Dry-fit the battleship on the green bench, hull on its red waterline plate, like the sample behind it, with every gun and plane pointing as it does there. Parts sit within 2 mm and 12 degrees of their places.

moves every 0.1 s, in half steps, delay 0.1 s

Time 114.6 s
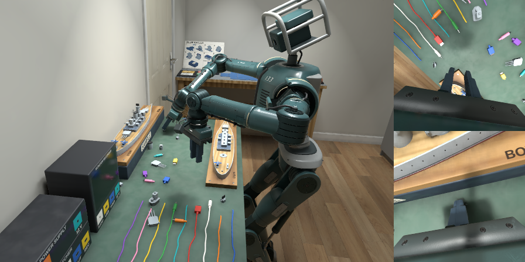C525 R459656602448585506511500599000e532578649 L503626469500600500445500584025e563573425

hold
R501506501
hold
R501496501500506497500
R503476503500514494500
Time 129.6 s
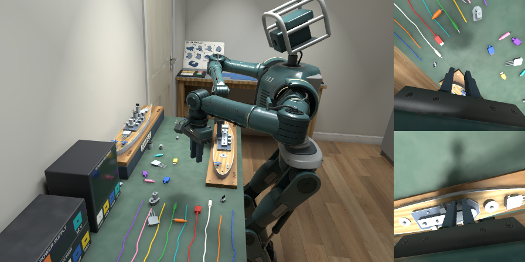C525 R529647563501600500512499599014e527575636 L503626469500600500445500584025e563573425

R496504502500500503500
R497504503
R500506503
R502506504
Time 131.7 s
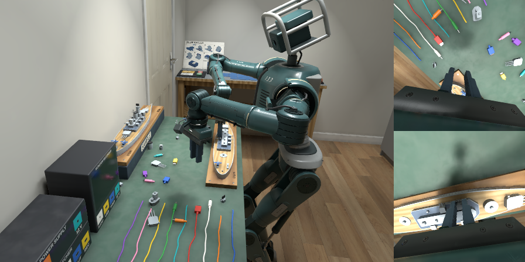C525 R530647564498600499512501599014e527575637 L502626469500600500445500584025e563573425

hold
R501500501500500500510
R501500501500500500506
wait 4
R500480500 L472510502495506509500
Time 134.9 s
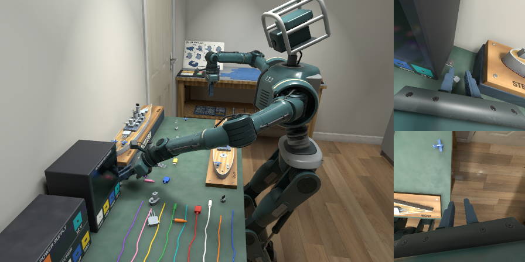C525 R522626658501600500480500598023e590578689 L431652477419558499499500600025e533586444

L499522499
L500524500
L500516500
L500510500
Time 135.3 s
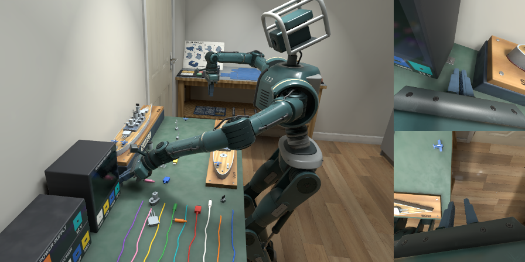C525 R522626658501600500480500598023e590578689 L431656477419558499499500600000e533588444

hold
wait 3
L500502500
L503504500
L511506499
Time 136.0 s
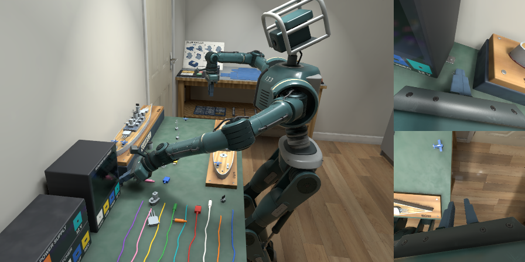C525 R522626658501600500480500598023e590578689 L430657477419558499499500600000e533589444

L521508497
L528508495
L531506495
L530502497
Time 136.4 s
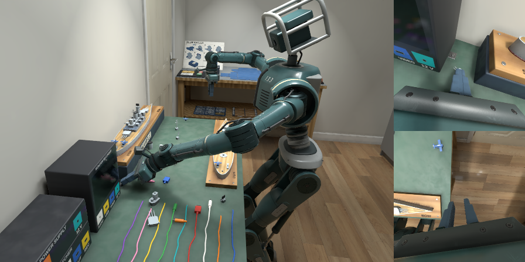C525 R522627658501600500480500598023e590578689 L435658476419558499499500600000e535589442

L531500498
L532504497
L530504497
L530506497
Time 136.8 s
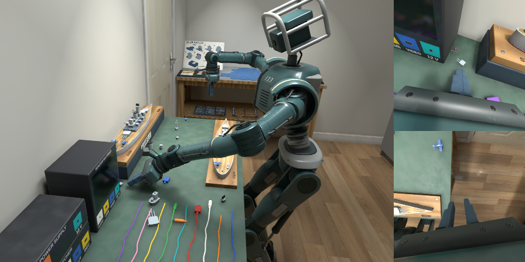C525 R522626658501600500480500598023e590578689 L441658476419558499499500600000e539590438

L530506497
L531506498
L528504495
L524506497
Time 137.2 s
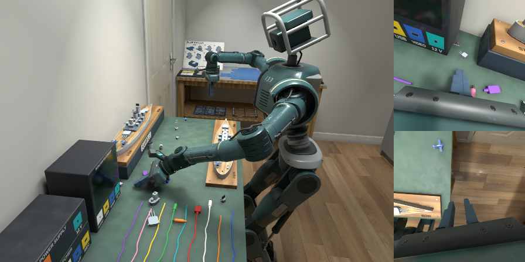C525 R522626658501600500480500598023e590578689 L448659475419559500499500600000e544592435

L515504498499500501500
hold
hold
hold
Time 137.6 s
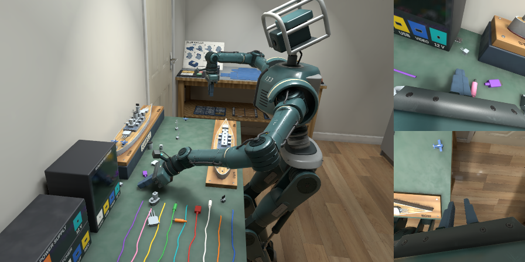C525 R522626658501600500480500598023e590578689 L450660475419558499499500600000e550598433

L500478500500500500500
L500452500500498497500
L497424497499490492500
L498416496502480483525
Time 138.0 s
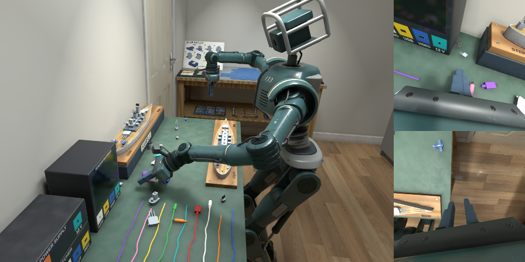C525 R522626658501600500480500598023e590578689 L450654475420559498498500600000e550596432

L501428493505466470500
L502450494508458461500
L502470494510454458500
L504480496515452459500e440476543
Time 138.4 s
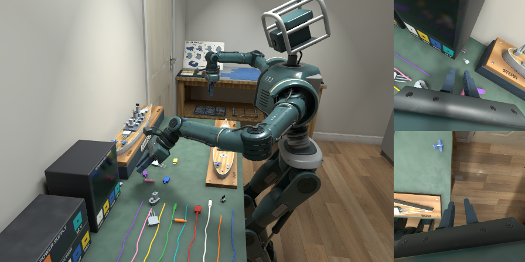C525 R522626658501600500480500598023e590578689 L450640473437576483474500596024e545590434

L505484497517452459500e449478543
L505482497520452462500
L506486500525454463500
L504490501528454466500
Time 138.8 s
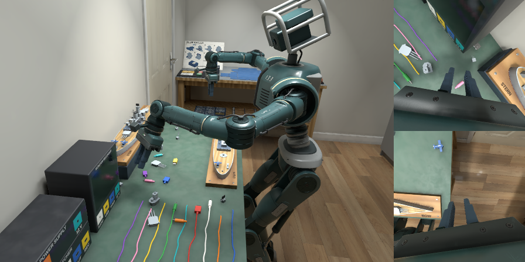C525 R522626658501600500480500598023e590577689 L451636472468592477442500582025e534586443

L502498504529452470500
L502520504530454473500
L502560504527462479500
L500590503522472485500
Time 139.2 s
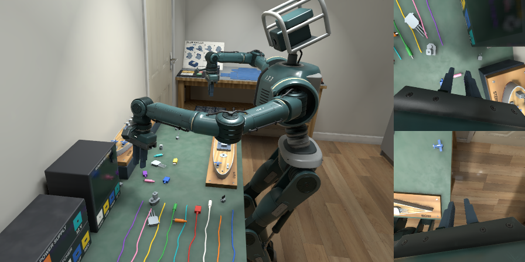C525 R522627658501600500480500598023e590578689 L452638473495600492419500559025e526586452

L500594503512482492500
L500574500505492497500
L500542500
hold
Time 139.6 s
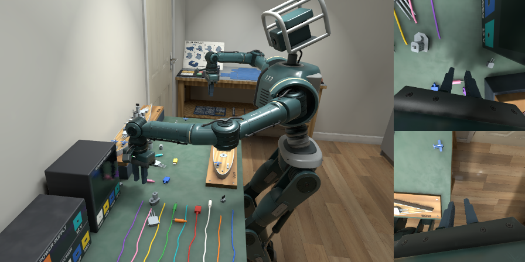C525 R522626658501600500480500598023e590578689 L452655474501600500413501549025e525594456

hold
hold
hold
L500458500
L500416500
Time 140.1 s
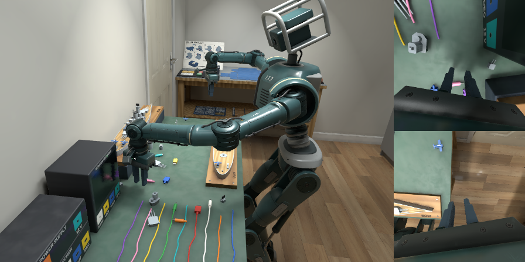C525 R522626658501600500480500598023e590578689 L452656474501600500413501549025e525595456

L500394500
L497404500499504501500
L487428499485520511500
L474454499471538520500
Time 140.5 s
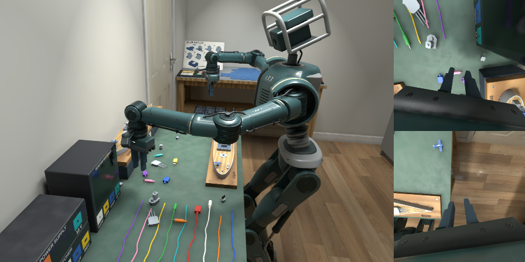C525 R522626658501600500480500598023e590578689 L452637474500600500414500550025e524587455

L466478499465550528500
L462488498465552533500
L460494500468552536500
L460492502473552540500
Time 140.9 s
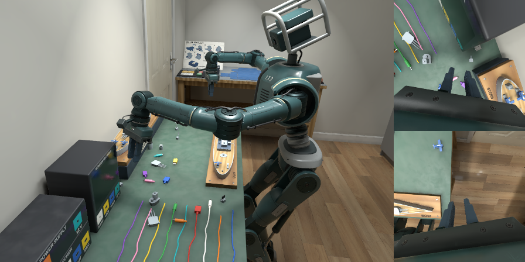C525 R522627658501600500480500598023e590578689 L445631473478596481434500575025e526584453

L462492507477552541500
L461494508481552542500
L459506510484552545500
L464526511489550546500
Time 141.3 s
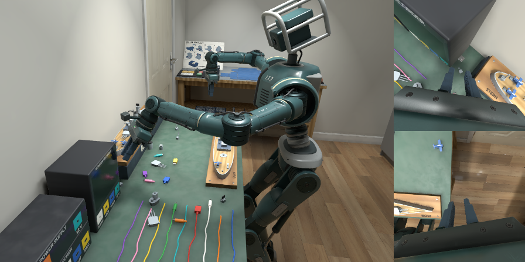C525 R522626658501600500480500598023e590578689 L437629475444581480466500594025e531586446

L471566512495544539500
L478598510499534528500e516546491
L488604505498518517500e507542501
L495584503501508508500e498534509
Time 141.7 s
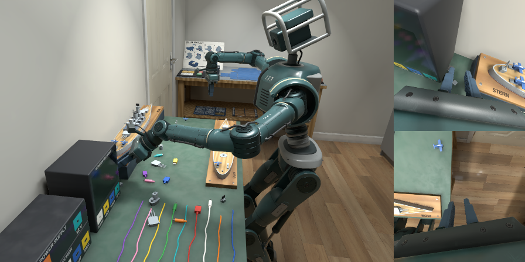C525 R522627658501600500480500598023e590578689 L431641477421562498497500600025e538593440

L500548503
hold
L500502500
hold
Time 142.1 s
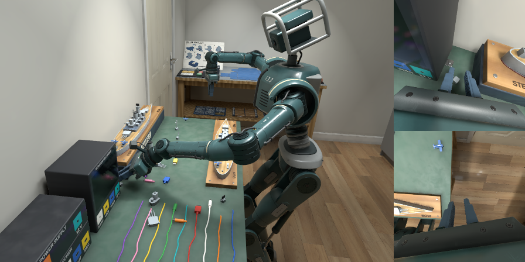C525 R522626658501600500480500598023e590578689 L430653477419558501501500600025e538598441

hold
L500510497500498500475
L500520497
L500524497500498500500
L499518499
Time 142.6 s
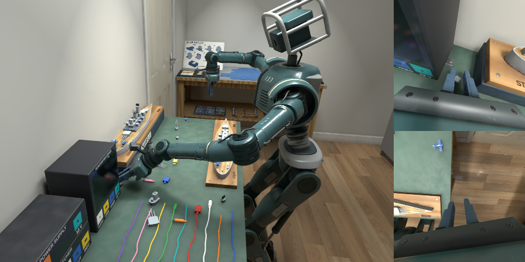C525 R522626658501600500480500598023e590578689 L430655477419559500500500600014e538599442

hold
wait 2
L500502500
L500504500
L506506500
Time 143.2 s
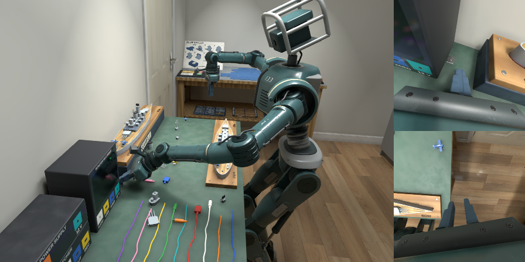C525 R522626658501600500480500598023e590578689 L430657477419558500500500600000e537601443

L513506498
L520506496
L527506497
L531506498
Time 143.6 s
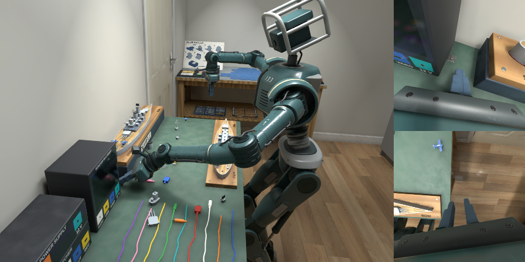C525 R522626658501600500480500598023e590578689 L432657477419558500500500600000e539601441

L530504497
L530500497
L532502497
L531504498
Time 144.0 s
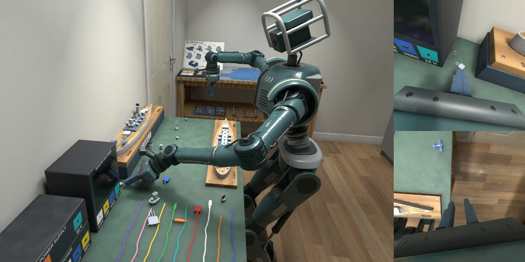C525 R522627658501600500480500598023e590578689 L439658476419558500499500600000e543601438

L530504497
L530506497
L530506497
L528506498
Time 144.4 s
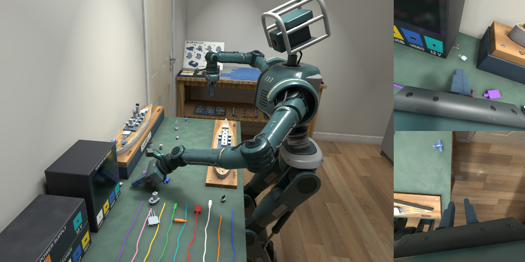C525 R522626658501600500480500598023e590578689 L445659475419558500499500600000e547601435

L524506497
L515504498
hold
hold
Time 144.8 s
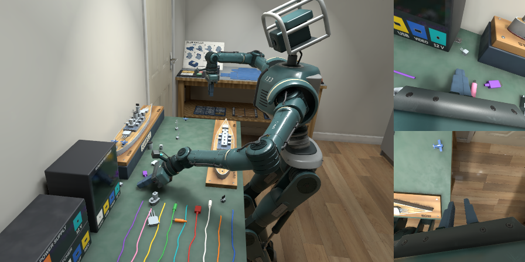C525 R522626658501600500480500598023e590578689 L450660475419558500500500600000e551600433

hold
L501478501
L500454500500498497500
L499424499499490492500
